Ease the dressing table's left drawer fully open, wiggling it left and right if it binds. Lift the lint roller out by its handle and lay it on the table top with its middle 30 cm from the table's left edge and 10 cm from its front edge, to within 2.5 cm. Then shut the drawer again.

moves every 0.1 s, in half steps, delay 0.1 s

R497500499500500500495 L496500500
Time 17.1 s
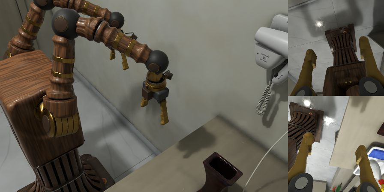C541 R510662409499600500562500421100e437584426 L471670505500600501562501421100e395591504

R504512505496500495500 L502484506501504497500
R514532514489500489491 L509464518502510495500
R527562528480500482500 L517440532504518490500
R538584539470498475500e533542571 L522424543507524486500
R532578536474498478500e536528539 L520432537505522487500
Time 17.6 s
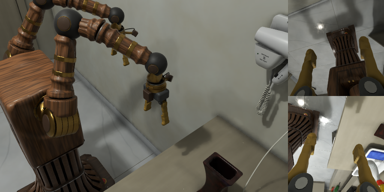C541 R513668412505600493561491422087e438586430 L473664508503600502556500417100e394591505

R520550522e534502488 L512456523
R506518508494500492500e536482446
R500502500e537474426 L497496499502502499500
Re541476421
Re548482422
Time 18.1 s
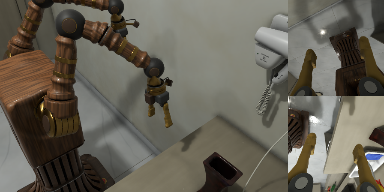C541 R517676416513598483560478423087e440585426 L475657513508600503549499413100e393590507

R500502500499500498492e552492431 L498496501
R514530514490498491500e556514499 L506472515502508495500
R530566531479498481486 L517444530504518490500
R542596545469498472500 L525420544507526484500
R547604550466498469500e555600676 L527414550507528484500
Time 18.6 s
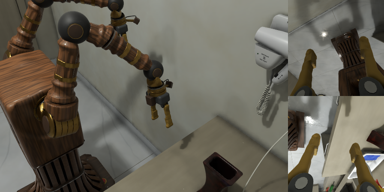C541 R520683419520595476559469426071e445583417 L477652515512599505544499410100e392590508

R532580536473498476500e552582621 L517436536506520489500
R517544521e551546546 L508464518
Re552512485 L500488504
Re553498456
R499498498e558496446
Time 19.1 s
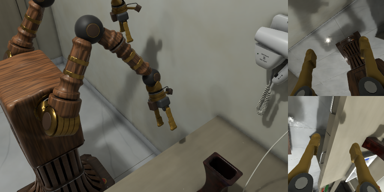C541 R525695425531588463555452432071e452593435 L480642521518598506534500406100e392591510

Re563498442
R499500498499500498492e565504443 L497498497
R513526510492500490500e560534510 L504478509500508496500
R528562527479500481488e550582596 L512452525503516490500
R542594545469498472500e540628665 L516440534504520490500
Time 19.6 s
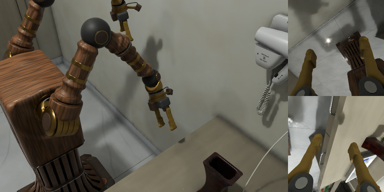C541 R526697425533586462554449433059e459590423 L481640522519598506532500405100e392591510

R546608555463498468492e539656668 L514446533504518490500
R546610555463496468500e549668635 L508464518
R548612554465496467492e564676597 L500482506503506497500
R552610543467496468500e578674559
R557608524471496471494e589674526
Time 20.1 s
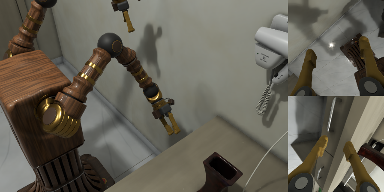C541 R537719437550564442541424450039e466616452 L484632527525597506523500403100e393592513

R562596492478498479500e586654499
R564582461486498486500e579630481
R561562443e563600474
R553548439498498496497
R541534448
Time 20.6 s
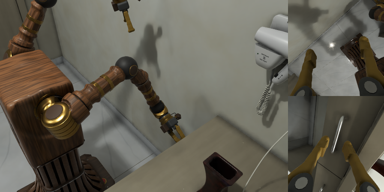C541 R550737433558550435531413461030e480642454 L484632527525597506523501403100e393592513

R530524462
R516514476500500500500
hold
hold
R497498497500500500470
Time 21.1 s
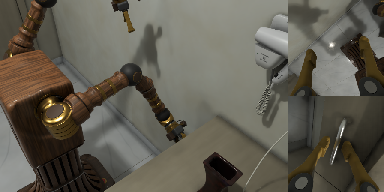C541 R555742427558550435531413461030e484648451 L484632527525597506523501403100e393592513

hold
hold
hold
hold
hold
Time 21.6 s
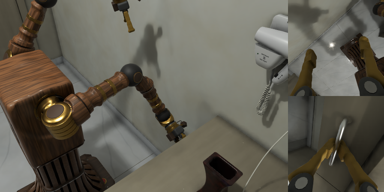C541 R556742427558550435531413461002e484648451 L484632527525597506523501403100e393592513

hold
hold
hold
hold
L492498497
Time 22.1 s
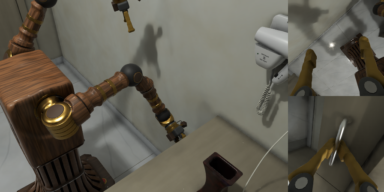C541 R556742427558550435531413461002e484648451 L484632527525597506523501403100e393592513

hold
hold
hold
hold
R481498521
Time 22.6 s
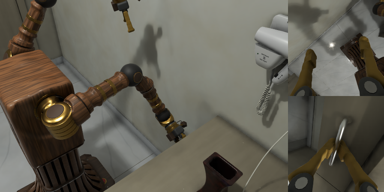C541 R556742427558550435531413461002e484648451 L484631527525597506523501403100e393592513

R465500540
R446500563
R437500578
R434500581
R430500583e474522526
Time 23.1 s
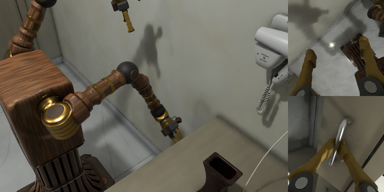C541 R549742436558549435531413461002e481648454 L484631527525597506523501403100e393592513

R431500585e488524513
R431500585e501524502
R432500582e501528502
R432500582e502536504
R434500581e493540509
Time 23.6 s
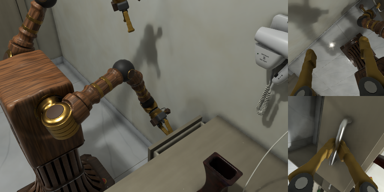C541 R536742452558549435531413461002e476648458 L484631527525597506523501403100e393592513

R432500582e493544509
R432500582e495552509
R432500582e495558509
R432500582e489560511
R433500579e484568513
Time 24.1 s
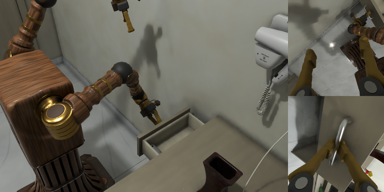C541 R523742468558549435531413461002e475652460 L484631527525597506523501403100e393592513

R434500577e476570516
R438500571e475574517
R447498561e472568516
R457498548
R463498537
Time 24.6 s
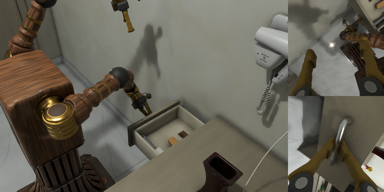C541 R512742482558549435531413461002e471660463 L484631527525597506523501403100e393592513

R467498531
R476498521
hold
L494500500
hold
hold
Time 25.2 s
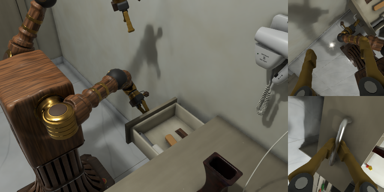C541 R509742486558549435530413461002e468663464 L484631527525597506523501403100e393592513

R481498512503498501529
hold
hold
hold
R497494497
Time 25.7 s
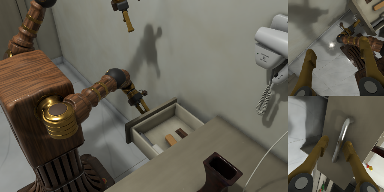C541 R507742488558550436531413461035e467664465 L483631527525597506523501403100e393592513

R489482505502502499500
R477466514504506500500
R474450511511516500500e500498500
R473442502518526501500e516484491
R479438491524534501500
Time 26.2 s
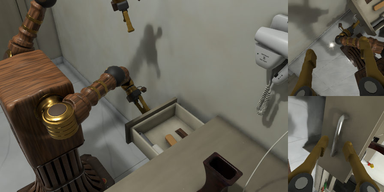C541 R504737490555552435529415456035e466661466 L483631527525597506523501403100e393592513

R483440485526538500500
R484440483526540500500
R487440484526540500500
R487440484527540502500
R487440484527538502500
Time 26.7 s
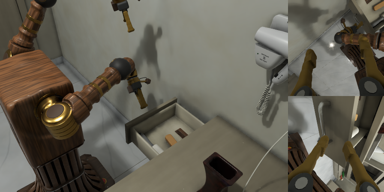C541 R502725488537565433515425435035e473648461 L484631527525597506523501403100e393592513

R486444482527538502500
R490446480526540500500
R492454475526540500500e535474458
R494462470526540500500e540480451
R497472462527538502500
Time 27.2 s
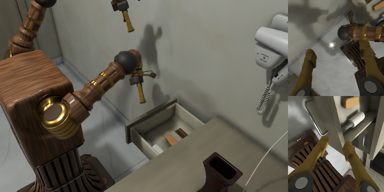C541 R500714485518578440495440421035e480634451 L483631527525597506523500403100e393592513

R501480456527538502500
R505492450527538502500
R509502442527540502500
R511510437526540500500
R512512435526540500500
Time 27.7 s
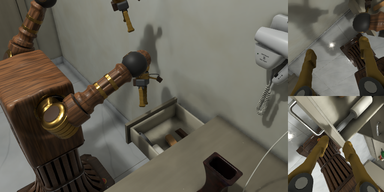C541 R501712475502588453472456415035e489626435 L483631527525597506523500403100e393592513

R514512434526538500500e541504412
R514514434527538502500e540510408
R514514434527538502500e537514405
R514514434527540502500e530516405
R514514434526540500500
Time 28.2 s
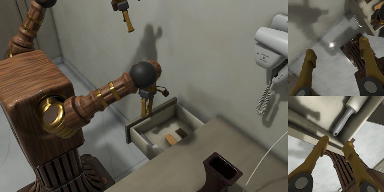C541 R504715462491596472449472419035e496622413 L484631527525597506523500403100e393592513

R516514433526538500500
R514514434526538500500
R515512437526536500500
R512510445522532500500
R509506458517524499500e504528442
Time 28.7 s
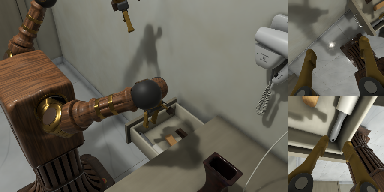C541 R508718449486599494428486432035e499623389 L483631527525597506523500403100e393592513

R504504472509516501500
R501500487
hold
R497498499500500500500
hold
R497498497
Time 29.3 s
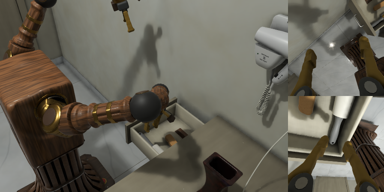C541 R509719445485599502422489438035e498626378 L483631527525597506523501403100e393592513

R494512500500500500503
R487534510500500500503
R482560514
R480578515500502500500e527540565
R483586505e526548558
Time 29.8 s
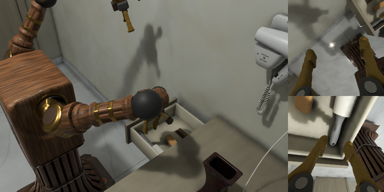C541 R507725447485599501422489438038e499627382 L483631527525597506523501403100e393592513

R486586497e525552550
R489578494e522552543
R491568495
R494554496
R496542495
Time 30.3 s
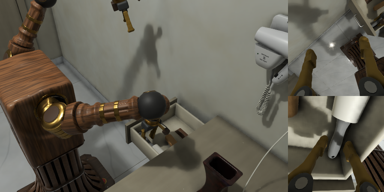C541 R505742447485599502422489439038e503634389 L484631527525597506523501403100e393592513

R497528497
R497518497
R497508497
hold
hold
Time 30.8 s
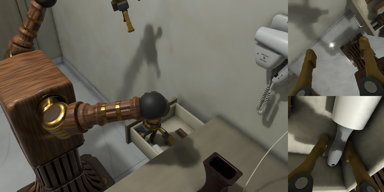C541 R505747447485599502422489439038e504637392 L483631527525597506523501403100e393592513

R497500497499500498462
hold
hold
hold
hold
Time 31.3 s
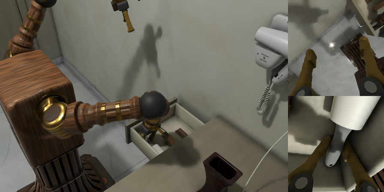C541 R505748447485599501422489439024e504637393 L483631527525597506523501403100e393592513

hold
hold
hold
R496496495
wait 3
R499498498500500500500
hold
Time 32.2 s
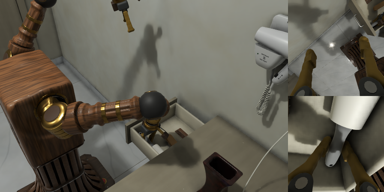C541 R505747447485599502422489439023e504637392 L484631527525597506523501403100e393592513

hold
R499480498509500507500
R499460498519500514500
R501438497531500522500e497532415
R502426495534500525500e492540402
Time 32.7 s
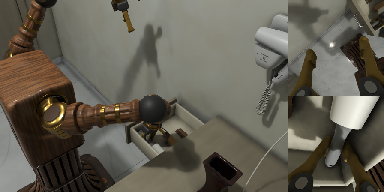C541 R505744447481598508422489438023e504637388 L484631527525597506523501403100e393592513

R503412497536500529500
R502402499535500527500
R499392507530498525500
R494386511521496515500
R487386512505492502500e496472506
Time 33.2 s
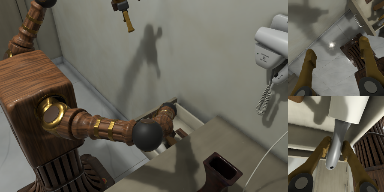C541 R506725447463588530424490435023e500643366 L484631527525597506523501403100e393592513

R481392506488486487500e499450529
R477404501476480478500
R480420493471478471500
R494434474471474471500
R512446450473472472500
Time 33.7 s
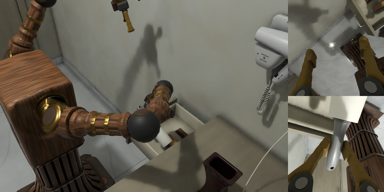C541 R503705448470594518431492428023e497633366 L483631527525597506523501403100e393592513

R536464420478470479500
R557482397485470485500e494512474
R570498380492470490500e493534457
R583510366492470492500e494544453
R588520362493472494500e493546457
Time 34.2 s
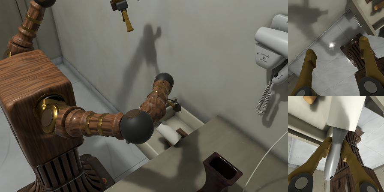C541 R511698432482598502447492416016e493629360 L483631528525597506523500403100e393592513

R579510370493472494500
R574506374493472494500
R574506375494472496500
R564506392496476495500
R547502414496480495500
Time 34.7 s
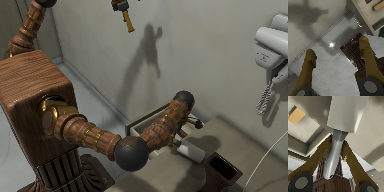C541 R529701406485599496465490407015e489640347 L484631527525597506523501403100e393592513

R527502446
hold
R502500488
hold
hold
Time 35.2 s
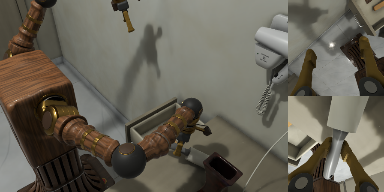C541 R534702398487599493471489405015e487644344 L483631527525597506523501403100e393592513

R501502491496500491500
R505510487494500481500
R510518483490500470500
R514524481488498466500
R512526482489498468500
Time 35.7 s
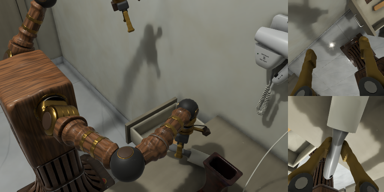C541 R536704397498599489470489405015e486645343 L484631527525597506523501403100e393592513

R510528483491498473500e508504508
R504526488494500481500
R498524490
R496514495
R496508495500500500528
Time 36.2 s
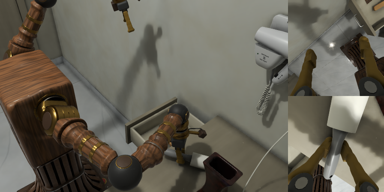C541 R538710395513598484469489406015e485651340 L484631527525597506523501403100e393592513

R496502495
hold
hold
hold
hold
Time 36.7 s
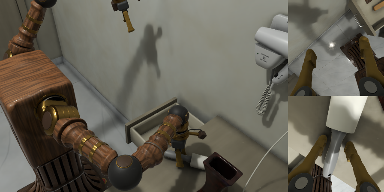C541 R538711395513598484469489406043e485651340 L484631527525597506523501403100e393592513

hold
hold
hold
hold
hold
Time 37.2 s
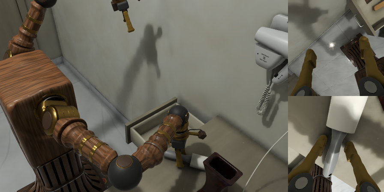C541 R538711395513598484469489406043e485651340 L483631527525597506523501403100e393592513

R495498493
hold
hold
R492470497
R488444503
R480426525495494498500
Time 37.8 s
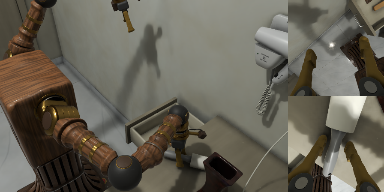C541 R538709395513598484469489406043e485651340 L484631527525597506523501403100e393592513

R469432552486488497500
R458458582478480494500
R448490606472476494497
R442514617469472493500e563392664
R442524621467470494500e562414687
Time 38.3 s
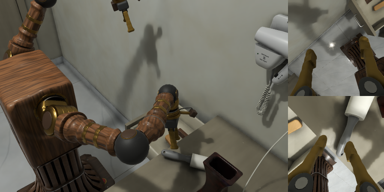C541 R531700409519595474479478405040e489636350 L483631527525597506523501403100e393592513

R441526624469470493500e552440699
R441526626469470493500e540458708
R440526626469470493500e525478714
R442526628470470495500e512496713
R442526628470470495497e497514709
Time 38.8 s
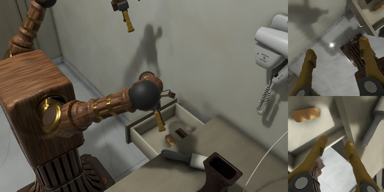C541 R520705435531585457497456410040e498621386 L483631527525597506523501403100e393592513

R442524628469470493500e481530702
R441524626469470493500e469544692
R441524626469470493500e454554683
R441524626469470493500e443564673
R441526626469470493500e431574663
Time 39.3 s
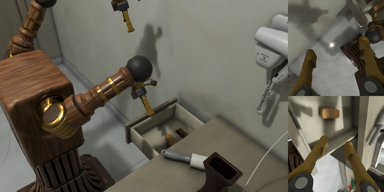C541 R508710461545572446512436424037e493624426 L484631527525597506523501403100e393592513

R444530622469468493500e423588650
R452538615468468491497e417598634
R470558596466466492500e420614615
R489580574466466492500e427628595
R510600546466468492500e439636568
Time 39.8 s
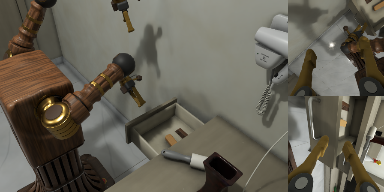C541 R499719486560556443523419446034e477639455 L483631527525597506523501403100e393592513

R525606524468470491495e450642547
R539590499477476492500
R549566478487484495496
R555542460495492498500
R556530451
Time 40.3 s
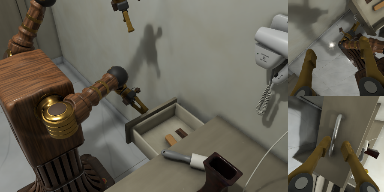C541 R505738489572542445526410465025e469660464 L483631527525597506523501403100e393591513

R553520446
R554512437e542510470
R563506422e552500459
R572502408e563496448
R577500399
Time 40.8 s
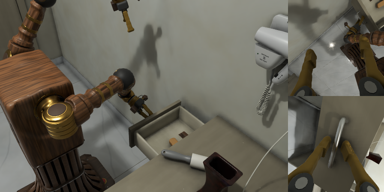C541 R516742478573542445527410466025e476660459 L483631527525597506523500403100e393592513

R578498396
R578498396
R578498396e550494443
R577498397e547498442
R578498395e545500441
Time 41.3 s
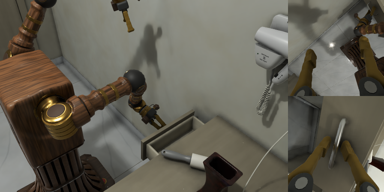C541 R531742458573542446527410466025e488654448 L483631527525597506523500403100e393592513

R578498395e543502437
R576496395
R575496398
R570496402
R559496417
